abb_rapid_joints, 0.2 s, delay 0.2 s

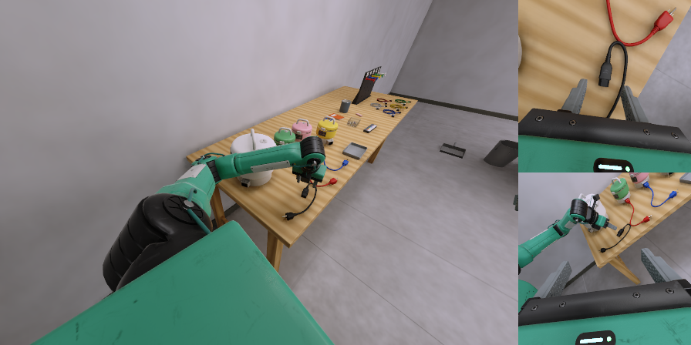R joints 60 29 -29 102 -76 81 -2, 578 -66 1157, -1 90 -43, 90 -18 -40, 110. L joints 44 53 -41 115 -130 102 67, 576 349 894, 31 15 -94, 43 -90 -1, 54. Torso joints 589. Camera 107 67 1389, 47 60 -65, 79 -62 0
T_ROB_R: MoveAbsJ [60.2,29.3,-28.9,102.2,-76.2,81.1,-2.3], vmax, fine, tool0;
T_ROB_R: g_MoveTo 110.0;
T_ROB_L: MoveAbsJ [43.8,53.3,-40.6,115.4,-130.2,101.8,67.2], vmax, fine, tool0;
T_ROB_L: g_MoveTo 54.0;
Set_torso [589.0];

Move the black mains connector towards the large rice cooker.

T_ROB_L: MoveAbsJ [41.6,52.4,-42.5,111.0,-133.1,96.4,64.7], vmax, fine, tool0;
T_ROB_L: g_MoveTo 43.0;
